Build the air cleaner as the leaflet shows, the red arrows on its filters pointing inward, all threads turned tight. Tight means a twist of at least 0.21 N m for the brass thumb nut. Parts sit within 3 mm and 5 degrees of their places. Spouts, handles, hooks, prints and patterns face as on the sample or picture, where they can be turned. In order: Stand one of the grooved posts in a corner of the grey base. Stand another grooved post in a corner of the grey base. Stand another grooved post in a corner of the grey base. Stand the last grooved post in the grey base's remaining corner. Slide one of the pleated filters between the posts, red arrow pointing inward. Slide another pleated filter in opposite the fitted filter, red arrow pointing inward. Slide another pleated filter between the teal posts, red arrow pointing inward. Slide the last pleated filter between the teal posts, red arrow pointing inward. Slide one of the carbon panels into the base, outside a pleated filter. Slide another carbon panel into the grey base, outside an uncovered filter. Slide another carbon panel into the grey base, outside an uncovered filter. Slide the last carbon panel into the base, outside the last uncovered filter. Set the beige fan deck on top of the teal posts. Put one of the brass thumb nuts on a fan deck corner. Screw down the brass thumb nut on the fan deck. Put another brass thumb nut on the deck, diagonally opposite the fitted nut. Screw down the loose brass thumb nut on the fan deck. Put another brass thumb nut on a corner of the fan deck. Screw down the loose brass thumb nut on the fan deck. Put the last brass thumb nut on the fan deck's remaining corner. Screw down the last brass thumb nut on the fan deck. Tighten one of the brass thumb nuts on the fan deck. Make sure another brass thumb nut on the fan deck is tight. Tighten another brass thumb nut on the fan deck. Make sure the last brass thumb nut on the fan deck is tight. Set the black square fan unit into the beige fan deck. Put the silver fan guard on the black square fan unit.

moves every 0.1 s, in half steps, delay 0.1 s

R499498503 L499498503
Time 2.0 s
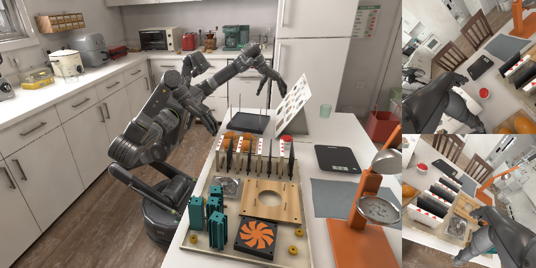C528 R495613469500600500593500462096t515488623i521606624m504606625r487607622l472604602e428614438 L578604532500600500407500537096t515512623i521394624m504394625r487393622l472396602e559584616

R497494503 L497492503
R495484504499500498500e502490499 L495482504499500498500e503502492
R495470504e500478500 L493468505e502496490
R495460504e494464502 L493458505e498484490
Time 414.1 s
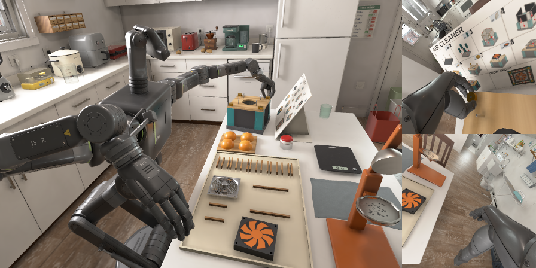C528 R477597344500600500585500447096t515488623i521606624m504606625r487607622l472604602e380568354 L596635611500600501401500488017t516468623i523435625m504438624r490457556l478458550e496592593

hold
hold
hold
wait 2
L501500498500500500500
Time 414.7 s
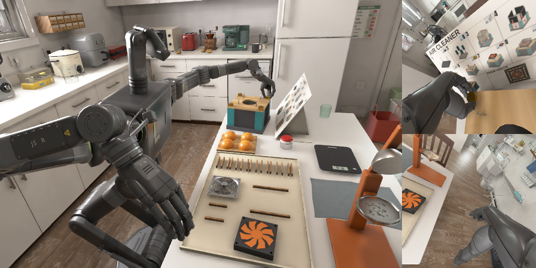C528 R477597343500600500585500447096t515488623i521606624m504606625r487607622l472604602e380568354 L596635611500600500400500494017t516469624i523435625m504439624r490457556l478458550e497592592

hold
hold
Lt494464482i497522491
L501500498500500500500
hold
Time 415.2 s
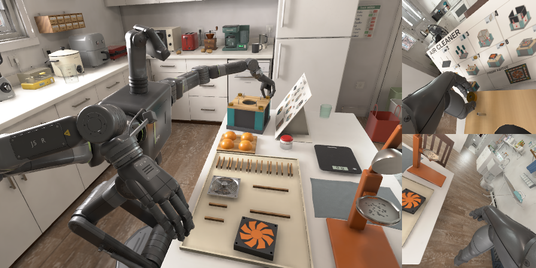C528 R477597343500600500585500447096t515488623i521606624m504606625r487607622l472604602e380568354 L596635611500600501400500493017t515468623i523434625m504438624r490457556l478458550e496592593

hold
hold
Lt497474489i498516494m502511495
L503498500499504502500t498492498i500505499m501503499
L504498498499506502500t500501500i500499500m500499500
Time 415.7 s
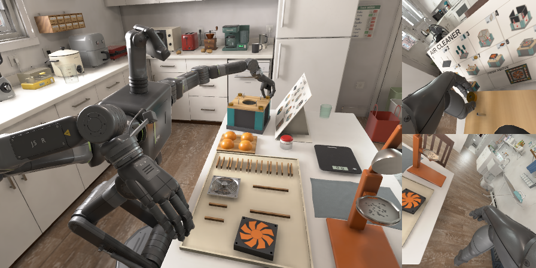C528 R477597343500600500585500447096t515488623i521606624m504606625r487607622l472604602e380568354 L596635611500600501400500493018t516469624i523434625m505438624r490457556l478458550e496592593

L502498497t499501500m499499500
Lt499501499i499498500m499498500
Lt498501499i500498500m500497500
Lt499507500i500494500m500492500r500501502l500501501
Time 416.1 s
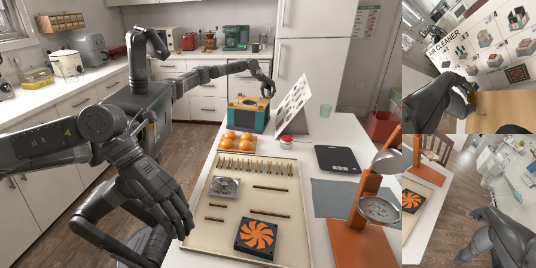C528 R477597344500600500585500447096t515488623i521606624m504606625r487607622l472604602e380568354 L596635611500600500400500495023t516472624i523432625m504437624r490457556l478458550e497592592

Lt499508500m501491501r500502503l500501503
Lt500505501i500497500m502495501r500502507l501502506
Li500501500r500500505l500501504
L501498498m501500500r500501503
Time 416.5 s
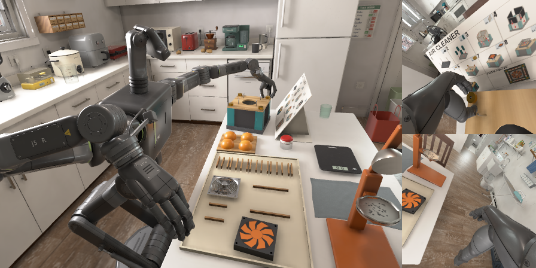C528 R477597344500600500585500447096t515488623i521606624m504606625r487607622l472604602e380568354 L596635611500600500400500495036t515479624i523427625m505428625r490459561l478460555e497592592

Lt500499500r500500502l500500502
Li501500500r500500502
Lr500500502
L500492497r500500502l501500502
L498470499
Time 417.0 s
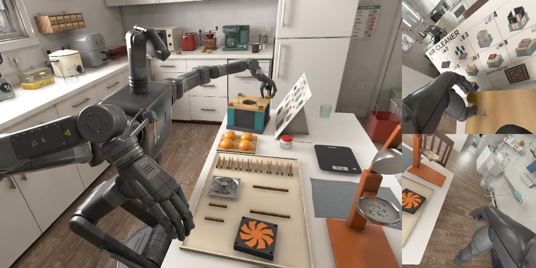C528 R477597344500600500585500447096t515488623i521606624m504606625r487607622l472604602e380568354 L596634610500600500400500495035t515478624i524428625m506428625r490459565l479460558e497592592

L497444498500498500500r500501501
L491424483l500501501
L484422462
L469444433502498501500
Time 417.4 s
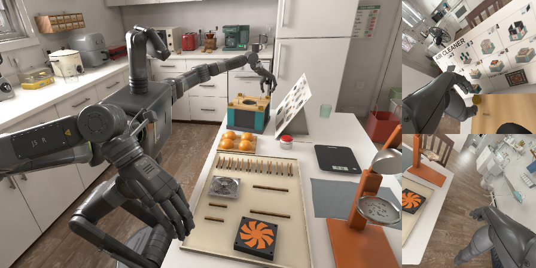C528 R477597344500600500585500447096t515488623i521606624m504606625r487607622l472604602e380568354 L593620606500600500400500494035t515478624i524428625m506428625r490460566l478461560e496589593

L459476410500496500500
L453500395500496500500
L453512395
L454524393499498502500
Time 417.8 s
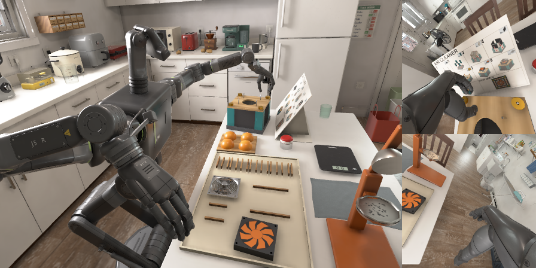C528 R477597344500600500585500447096t515488623i521606624m504606625r487607622l472604602e380568354 L585620588500600501400500492035t515478624i524428625m506428625r490460566l478461560e486590598

L458534401499496502500
L467548421
L478558447
L490556474
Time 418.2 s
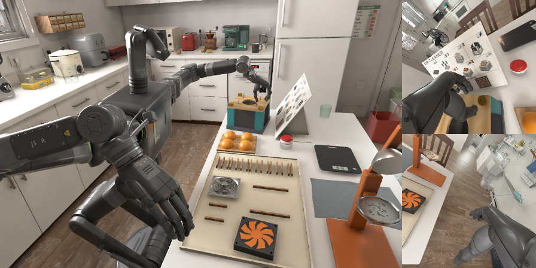C528 R477597343500600500585500447096t515488623i521606624m504606625r487607622l472604602e380568354 L577629572500600501401500490035t515478624i524428625m506428625r490460566l478461560e481591599

L498546493
L503524500
L501508498
hold
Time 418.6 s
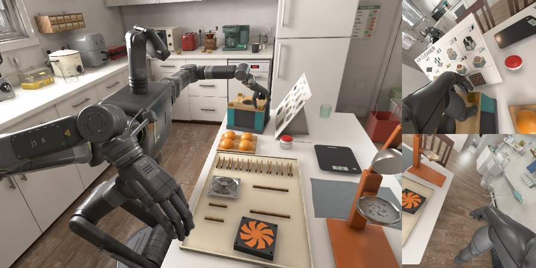C528 R477597343500600500585500447096t515488623i521606624m504606625r487607622l472604602e380568354 L577635571500600500400500490035t515478624i524428625m506428625r490460566l478461560e481591600

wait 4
L503500500
L504500498
L504500498
hold
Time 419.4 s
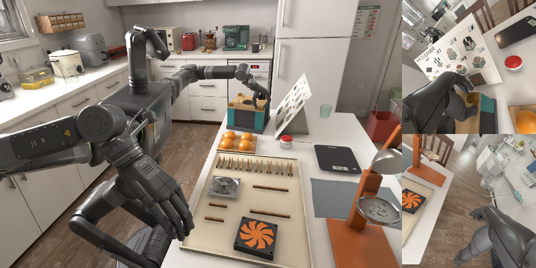C528 R477597343500600500585500447096t515488623i521606624m504606625r487607622l472604602e380568354 L577635571500600500400500490035t515478624i524428625m506428625r490460566l478461560e481591600

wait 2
L501500498t500494500i500506500m500505500
L502502497500502500500t500488500i500511500m500511500
Lt500496500i499502500m500501500
L504500498500504500500t502484495i499507498m500507497r500500498l501499498
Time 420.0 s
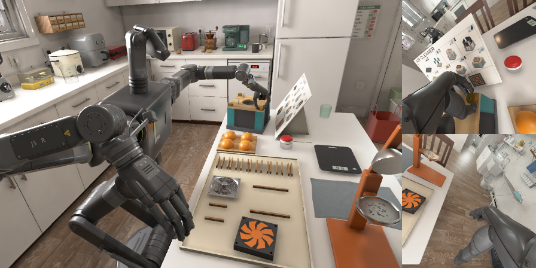C528 R477597343500600500585500447096t515488623i521606624m504606625r487607622l472604602e380568354 L577635571500600500400500491023t515473625i524435625m506434625r490460566l478461560e481591600

L503500500500506500500t504469487i498513495m500513494r500500497
L503500500500510500500t505460481i498519493m499518492r500500497l501500497
L504498501500514500500t504462481i497517493r500500497l500500498
L506498499500520500500t504462481i497518493m499518492r500500497l500500498
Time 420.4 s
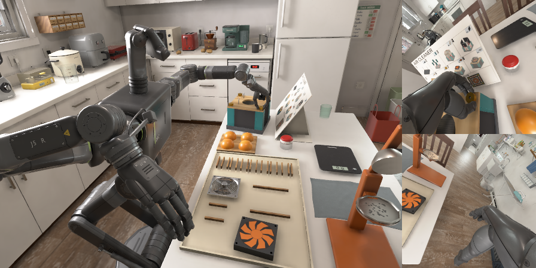C528 R477597343500600500585500447096t515488623i521606624m504606625r487607622l472604602e380568354 L577636571500600500400500498017t516469624i524437624m505436624r490460562l479461557e480591600

L504498501500524500500r500500497l500500498
L504498501500526500500r500500497l501499498
L506498499498526499500t501462481l501499498
L504498498498526499500r500499497l500499498
